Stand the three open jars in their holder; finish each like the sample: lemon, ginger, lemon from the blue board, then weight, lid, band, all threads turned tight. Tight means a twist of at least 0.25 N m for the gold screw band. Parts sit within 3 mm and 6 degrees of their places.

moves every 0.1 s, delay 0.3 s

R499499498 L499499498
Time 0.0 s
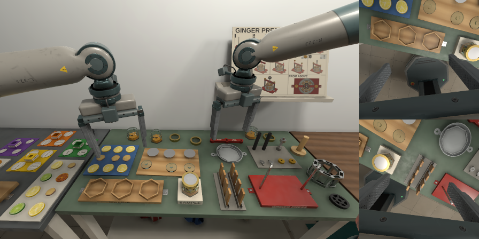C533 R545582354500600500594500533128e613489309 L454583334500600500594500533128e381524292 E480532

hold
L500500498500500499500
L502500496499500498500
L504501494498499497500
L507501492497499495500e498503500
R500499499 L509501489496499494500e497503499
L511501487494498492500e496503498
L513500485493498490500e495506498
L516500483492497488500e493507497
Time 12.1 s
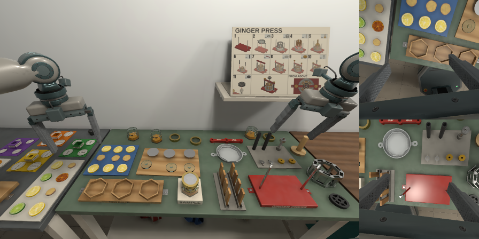C533 R604585357488596524598515488128e653516265 L410590346500600500594500533128e361529276 E480532

R500523501501501504500e509536504
R497523503501500504500e508536506
R494522504501500504500e506535509
R491521505501499504500e505534510
R488521506501498503500e504533512
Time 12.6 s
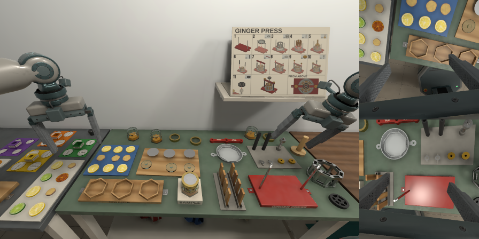C533 R607595357482595526596522485128e658530263 L410590346500600500594500533128e361529276 E480532

R486520507501497503500e502531515
R484518508501497503500e501529516
R483517509501496502500e499525519
R482515510501496502500e498525521
R481514510501496501500e497521522
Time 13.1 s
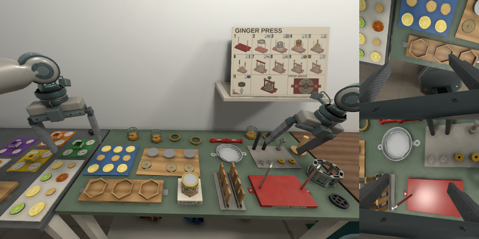C533 R604604359476593526595528487128e660544266 L410590346500600500594500533128e361529276 E480532

R480511511502496500500e497520522
R479510511502495500500e496517523
R479508511502495499500e495515522 Le501502502
R480506511502495499500e495511523
R481504512503495498500e494509522 Le501501502
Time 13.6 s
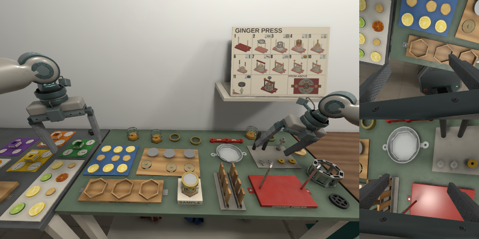C533 R597611364472593526595530493128e659553273 L410590346500600500594500533128e361529276 E480532

R481503512503495498500e492506522
R482501512503495497500e493503521
R483500511503495497500e493501522
R485499511503495497500e493501521 Le500502502
R485498511503495497500e493499520
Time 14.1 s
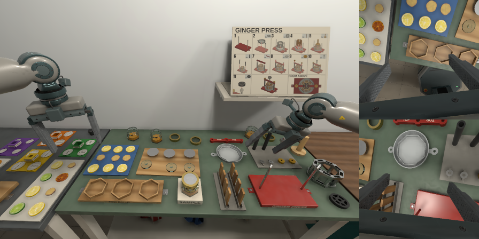C533 R589614369472592527596529501128e657558282 L410590346500600500594500533128e361529276 E480532

R487496512504495496500
R488496512504495495500
R490494511504496495500
R491493510504496495500
R493493509503497496500
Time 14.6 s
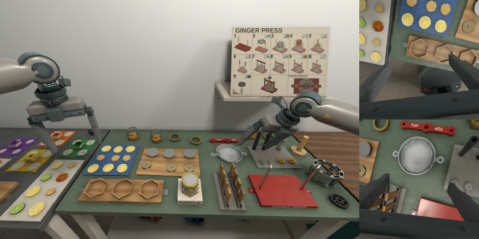C533 R583614374474592529597524509128e654558289 L410590346500600500594500533128e361530276 E480532

R494492509503497496500e493492514
R496492509503498495500e493492512
R497491508504498495500e494487511 Le502500502
R498491508504498495500e494487509
R498490508504498495500e495486509
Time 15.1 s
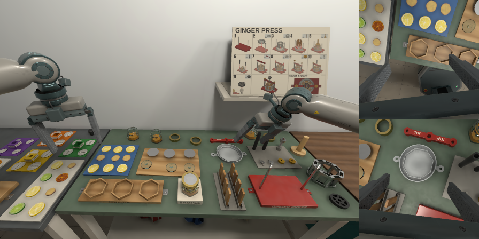C533 R580612379479592532597517515128e652556295 L410590346500600500594500533128e361530276 E480532

R500489508504498495500e494485509
R501489507504498495500e495485507
R501491506503499496500
R501491505503499496500
R501492504502499497500
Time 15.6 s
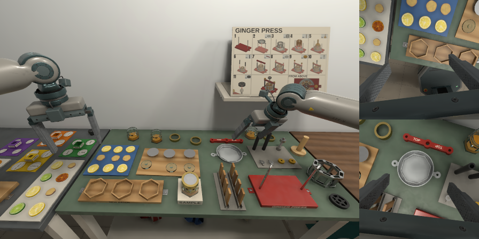C533 R579610383484592536598510518128e650552299 L410590346500600500594500533128e361530276 E480532

R502493504502499497500
R502493503502499497500e497488503
R502493503502500497500e497490504
R501493502e497491504
R501495501501500498500e498493503
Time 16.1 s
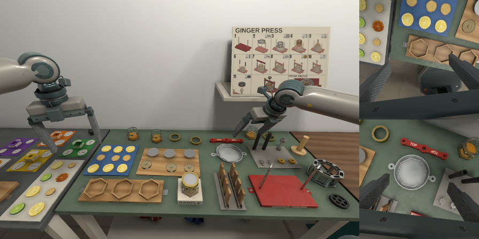C533 R579607385488591539598505520128e649549300 L410590346500600500594500533128e361530276 E480532

R501496501e498494503
R501496501501500499500e498493502
R500497500501500499500e498494502
Re498495502
hold
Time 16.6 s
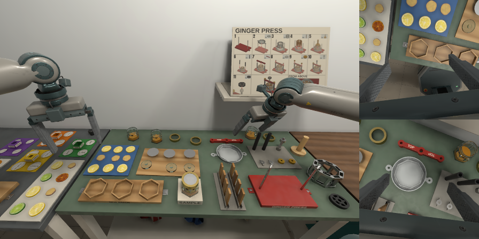C533 R580605387491591540598501521128e649546301 L410590346500600500594500533128e361530276 E480532

R500498498
hold
hold
hold
hold
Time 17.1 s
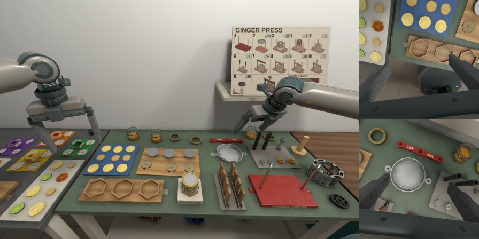C533 R580604387491591541598500521128e648545301 L410590346500600500594500533128e361529276 E480532

hold
R499498498
R499497497
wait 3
R500499500500500500469
R505503505502501500500
R513507512505502501500e503513497
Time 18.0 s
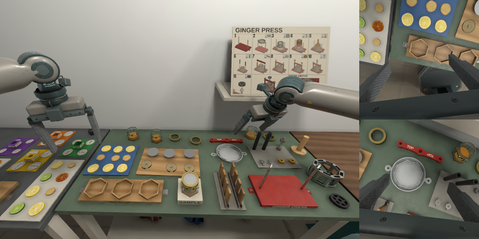C533 R580604387491591541598500520128e649545301 L410590346500600500594500533128e361530276 E480532

R524514522508503501500e507524493
R534518531511504502500e508527489
R540523537512505502500e508523488
R542524541513506502500e506517491
R540525544512506501500e502509500
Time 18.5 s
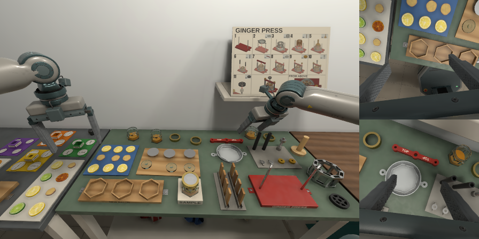C533 R585607392491588546598500518097e650549299 L410590346500600500594500533128e361530276 E480532

R538526546509506500500e496502509 Le501502503
R537529544505507500500e491497519
R535534540502508500500e488496525
R532538532500509500500
R525535522500509499500
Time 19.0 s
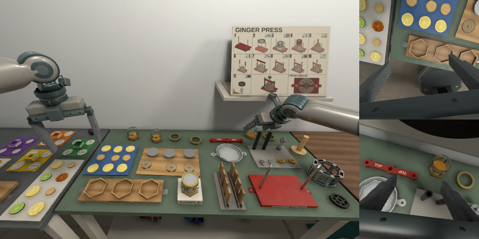C533 R601617409493581559599500511097e651556297 L410589346500600500594500533128e361530276 E480532

R517529513500508499500
R511522507500507500500
R506514503
hold
hold
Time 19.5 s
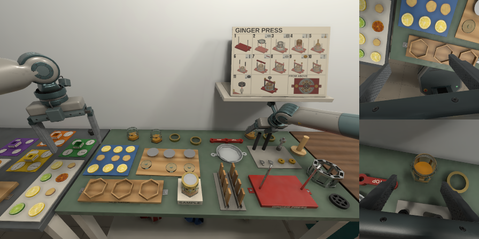C533 R612632420501581559600500499097e647555304 L410590345500600500594500533128e361530276 E480532

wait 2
R500498499
R501498500499499499500
R501501504
R501505509
R500510515
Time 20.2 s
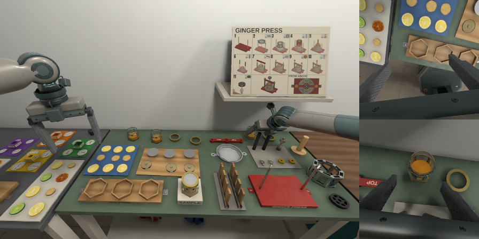C533 R614635421502581559600500496097e646555306 L410590345500600500594500533128e361530276 E480532

R500513519
R500514521e485505523
R500514521501500500500e484506522
R500513519e484504520
R500510516e485503520
